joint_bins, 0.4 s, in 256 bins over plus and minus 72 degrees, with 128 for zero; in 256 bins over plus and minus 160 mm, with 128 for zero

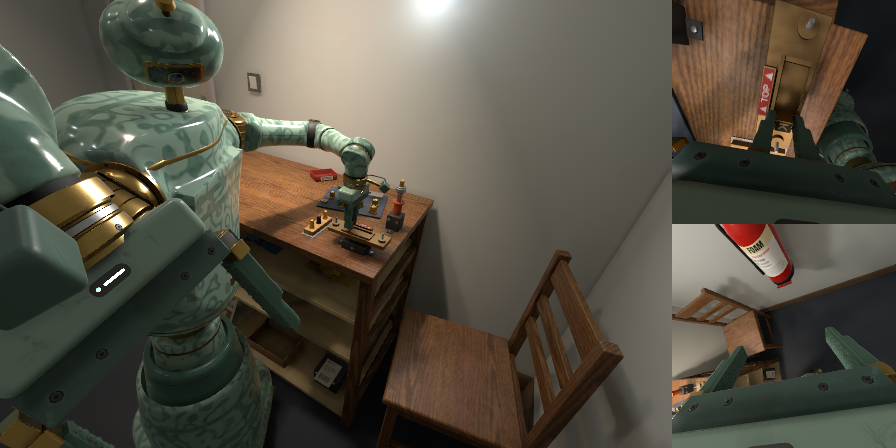R joints -25 75 90 132 151 -139 -67, 327 -453 328, 58 -4 -81, -44 -85 -27, 110. L joints 88 51 -80 118 -135 116 -1, 440 215 83, -1 1 -100, -48 -87 0, 25. Torso joints 279. Base. Camera 390 -574 532, 1 86 -50, 100 3 6

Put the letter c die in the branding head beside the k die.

128 128 128 128 128 128 128 255 129 128 128 128 128 129 128 84 128 128 128 128
